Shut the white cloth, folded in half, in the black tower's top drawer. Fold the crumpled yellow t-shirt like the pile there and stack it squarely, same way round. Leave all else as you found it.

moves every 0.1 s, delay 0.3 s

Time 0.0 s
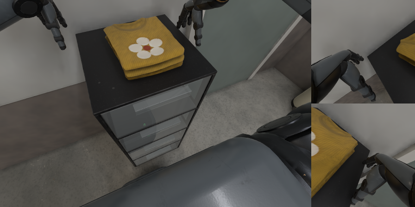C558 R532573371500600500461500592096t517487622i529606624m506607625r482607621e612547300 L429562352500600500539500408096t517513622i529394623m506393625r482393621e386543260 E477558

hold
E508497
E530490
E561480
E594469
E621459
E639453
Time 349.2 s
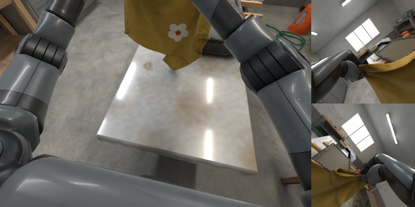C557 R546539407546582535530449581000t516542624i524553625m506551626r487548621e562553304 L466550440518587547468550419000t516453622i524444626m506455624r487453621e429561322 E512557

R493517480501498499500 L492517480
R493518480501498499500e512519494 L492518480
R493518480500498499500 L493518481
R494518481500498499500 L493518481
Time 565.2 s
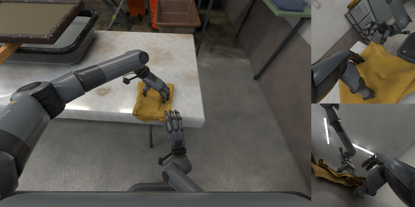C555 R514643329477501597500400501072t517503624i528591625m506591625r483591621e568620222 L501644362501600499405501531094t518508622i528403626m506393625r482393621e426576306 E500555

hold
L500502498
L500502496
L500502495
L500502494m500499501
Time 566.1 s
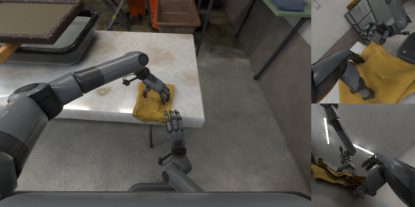C555 R514643329477501597500400501072t517503624i528591625m506591625r483591621e568620222 L501644360501600499405501531093t517508621i528404626m506393625r482393621e424577305 E500555

L499502494
L499503494
L500503495t502499500
L500503496
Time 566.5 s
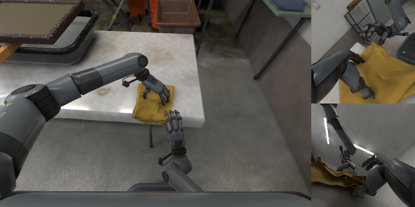C555 R514643329477501597500400501072t517503624i528591625m506591625r483591621e568620222 L500644358501600500405501531094t517509622i528404626m506393625r482393621e422577304 E500555

hold
hold
hold
Lm500499499
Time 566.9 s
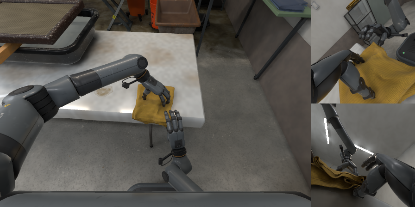C555 R514643329477501597500400501072t517503624i528591625m506591625r483591621e568620222 L501644356501600499405501531094t518509622i528404626m506393624r482393621e421577303 E500555

hold
Lt500499500
L499502499
hold
Lt500498501
hold
Lt501498501m500500501
Lt501499500
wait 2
Lm500499500
Rt500501500i500499500m500498500r500497500
R500501500t500504500i500496500m500495500r501494500
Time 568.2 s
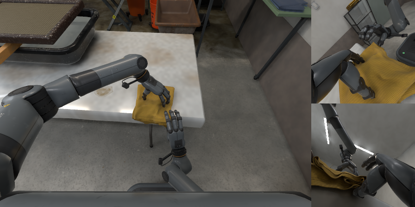C555 R514643329477501597500400501072t517503624i528591625m506591625r483591621e568620222 L500644356501600499405501531094t517509622i528404626m506393625r482393621e421577303 E500555

R500502501
R500503501i500496500m500495500r501494500
Rt500503500i500496500m500495500r500495500
R500502500t500503500i500496500m500495500r500495500 Lm500499499
R499503500t500503500i500496500m500495500r500495500
R499503501t500503500i500496500m500495500r500495500
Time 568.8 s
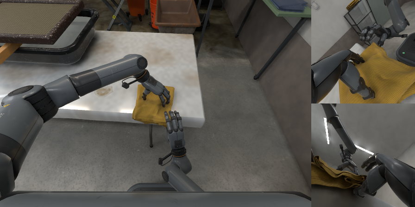C555 R514644330477501597500400501064t517506624i527587625m506586625r484584621e568621222 L500644356501600499405501531094t517509622i528404626m506393625r482393621e421577303 E500555

R500502501t500504500i500496500m500495500r500495500 Li500502501
R500502501t500504500i500495500m500495500r500495500
R500503500t500504500i500495500m500495500r500495500
R500503500t500504500i500495500m500494500r500496500
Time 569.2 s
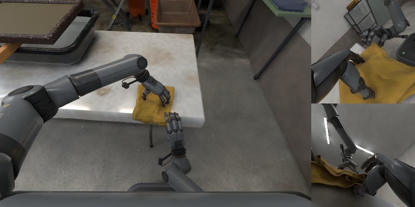C555 R514645330477501597500400501055t517509624i527582625m506579625r485578621e568621223 L500644356501600499405501531094t517509622i528404626m506393624r482393621e421577303 E500555

R500503500t500504500i499495500m500495500r500496500 Li500501500
R500502501t500505500i499494500m500494500r500496500 Li500500499
R500502501t500505500i499494500m500494500r500496500 Li500499499
R500502500t500505500i499494500m500494500r500496500 Li500498500m500500501
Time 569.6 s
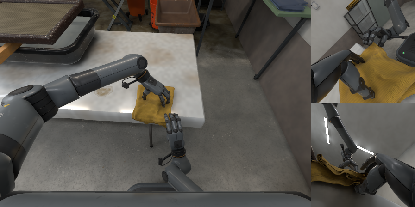C555 R514646330477501597500400501044t517514624i526576625m506573625r485573621e567621224 L500644356501600499405501531094t517509622i528404626m506393624r482393621e421577303 E500555

R500503500t500505500i499494500m500494500r500496500 Li500499500
R500503500t500506500i499494500m500494500r500496500
R500503501t500506500i499494500m500494500r500496500
Rt500506500i499493500m500494500r500496500
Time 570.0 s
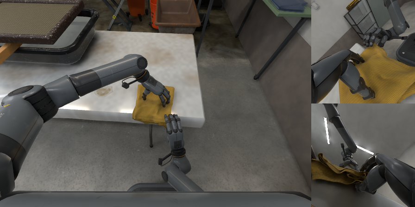C555 R514647330477501597500400501032t517519624i525569625m506566625r486568621e567621224 L500644356501600499405501531095t517509622i528402626m506392624r482393621e421577303 E500555

Rt500506500i499493500m500494500r500496500
Rt500506500i499493500m500494500r500496500
Rt500506499i499493499m500494499r500496500
Rt500506499i499493499m500494499r500496500 Li500501500
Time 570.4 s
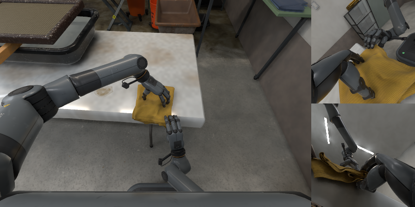C555 R514648330477501597500400501018t517526624i525561625m506559625r486563621e567621225 L500644356501600499405501531095t517509622i528402625m506393625r482393621e421577303 E500555

Rt500506499i499493499m500494499r500496500 Lm500500499
Rt500505500m500494500r500496500
Rt500501500i499493499m500494499r500496500 Li500502501
Rt501516496i499490497m500494497r501491500
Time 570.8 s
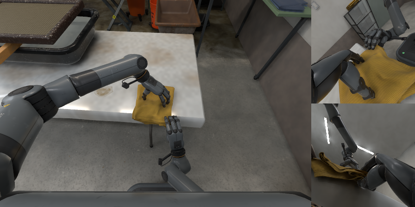C555 R514648330477501597500400501007t517531624i524554625m506553625r486558621e567621225 L500644356501600499405501531095t517509622i528402625m506393625r482393621e421577303 E500555

Rt503531488i498482492m500490494 Li500503501
Rt506543479i498476488m500486492 Lm500501501
Li500502500
Ri498476488 Li500501500
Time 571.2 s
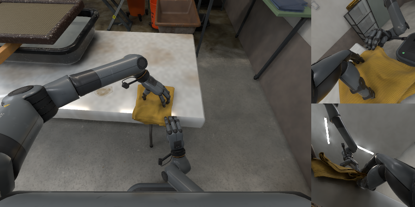C555 R514648330477501597500400501005t517530624i524551625m506551626r487551621e567621225 L500644356501600499405501531095t517509622i528402626m506393624r482393621e421577303 E500555

hold
Rt506540480i498475487
Rm500484491 Li500501500
hold
Rt506541480
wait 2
Ri498474487
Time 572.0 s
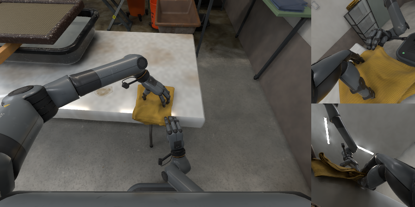C555 R514648330477500597500400500003t517533624i524552626m506552626r487548621e567621225 L500644356501600499405501531095t517509622i528403625m506393625r482393621e421577303 E500555

Li500502501
hold
Li500503501m500500499
Li500502500
hold
Li500501500
Li500501500m500499501
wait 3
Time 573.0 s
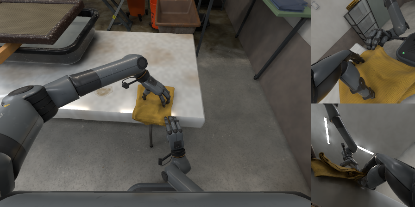C555 R514648330477500597500400500003t517533624i524552626m506552626r487548621e567621225 L500644356501600499405501531095t517509622i528403626m506393625r482393621e421577303 E500555

hold
Li500502501
Li500503501
hold
hold
Li500502500m500501500
hold
Li500501500
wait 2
Lm500499500
hold
Li500502501
hold
L500500500
L500498500i500502500m500500499
L499496500500499500500i500501500
L498491500i500500499
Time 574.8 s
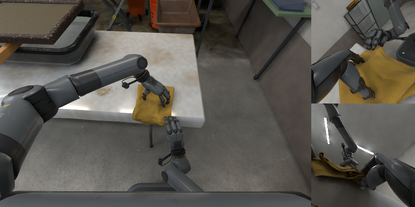C555 R514648330477500597500400500003t517533624i524552626m506552626r487548621e567621225 L500644356501600499405501531094t518509622i528403626m506393625r482393621e421577303 E500555

L497486500500498500500i500499499
L496481500500495498500t500502501i501493499m500500501
L494480500499493496500t499504500i501492499
L495487500499495497500t499504499i501492498
